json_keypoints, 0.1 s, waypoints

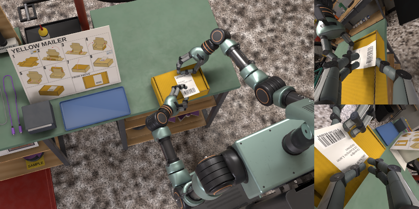R 582 67 926, -8 75 -65, 64 54 55, 3, tips 0 -10 144, 12 10 147, -12 10 147. L 479 101 925, 42 -77 -47, -77 -2 -64, 35, tips 0 28 146, 12 -25 146, -12 -24 147. Base. Camera -37 529 2583, 29 -17 -94, -41 -91 4
{"right": {"points": [591.5, -24.1, 1003.8, 574.5, 60.3, 919.4, 589.2, 72.7, 932.1], "thumb": [0.0, -10.4, 144.2], "index": [11.5, 9.7, 146.6], "middle": [-11.5, 10.0, 146.6]}, "left": {"points": [428.3, 194.0, 982.2, 457.4, 100.5, 907.6, 499.8, 101.8, 942.8], "thumb": [0.0, 27.9, 145.8], "index": [11.5, -24.5, 146.4], "middle": [-11.5, -24.2, 146.9]}, "base": [0.0, 0.0, 0.000]}

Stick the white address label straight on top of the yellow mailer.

{"right": {"points": [589.3, -25.1, 988.1, 561.1, 50.0, 895.1, 594.8, 79.0, 923.1], "thumb": [0.0, -39.6, 151.3], "index": [11.5, 9.3, 146.8], "middle": [-11.5, 9.9, 146.5]}, "left": {"points": [432.7, 194.6, 984.7, 467.6, 100.8, 915.2, 499.4, 102.0, 942.1], "thumb": [0.0, 24.4, 145.8], "index": [11.5, -24.6, 146.3], "middle": [-11.5, -24.4, 146.8]}, "base": [-0.1, 0.5, 0.000]}
